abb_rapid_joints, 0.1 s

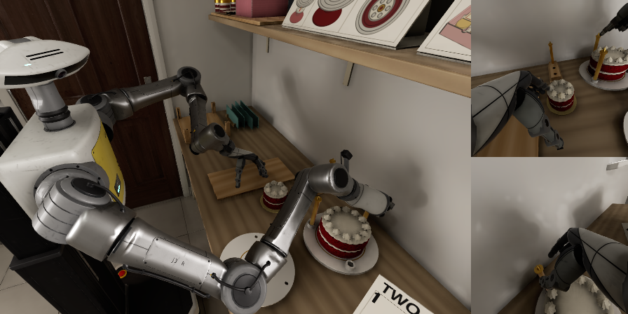R joints 46 35 -23 85 11 -75 107, 851 -340 177, 61 34 -72, 47 -88 -3, 29, tips 13 20 134, 16 82 135, 7 47 80, -11 43 71. L joints 88 42 -100 126 33 -68 140, 578 -44 122, 5 -41 -91, -98 -17 2, 104, tips 9 10 133, 24 -113 135, 7 -113 136, -11 -113 131. Torso joints 652. Base. Camera 281 -651 709, 29 76 -58, 93 -37 -2
T_ROB_R: MoveAbsJ [45.6,35.2,-23.3,84.8,10.9,-75.1,106.6], vmax, fine, tool0;
T_ROB_R: g_MoveTo 28.9;
T_ROB_R: Set_thumb [13.5,19.6,134.3];
T_ROB_R: Set_index [16.3,82.3,135.1];
T_ROB_R: Set_middle [6.7,47.0,80.0];
T_ROB_R: Set_ring [-10.7,43.0,71.1];
T_ROB_L: MoveAbsJ [88.2,41.8,-99.6,126.1,32.6,-68.3,140.4], vmax, fine, tool0;
T_ROB_L: g_MoveTo 103.7;
T_ROB_L: Set_thumb [8.8,10.0,132.8];
T_ROB_L: Set_index [24.4,-112.9,134.6];
T_ROB_L: Set_middle [6.5,-112.5,135.6];
T_ROB_L: Set_ring [-11.1,-112.8,131.4];
Set_torso [652.2];
Set_base [0.0,0.0,0.0];

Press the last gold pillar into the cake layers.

T_ROB_R: MoveAbsJ [47.0,36.2,-22.2,86.7,13.9,-77.0,104.0], vmax, fine, tool0;
T_ROB_R: g_MoveTo 29.0;
T_ROB_R: Set_thumb [13.2,19.7,134.3];
T_ROB_R: Set_index [16.0,82.2,135.3];
T_ROB_R: Set_middle [6.8,47.0,80.2];
T_ROB_R: Set_ring [-10.7,43.0,71.3];
T_ROB_L: Set_thumb [8.3,10.0,132.7];
T_ROB_L: Set_index [24.7,-113.7,134.4];
T_ROB_L: Set_middle [6.5,-112.7,135.5];
T_ROB_L: Set_ring [-11.1,-112.9,131.3];
Set_base [0.0,-0.2,0.0];
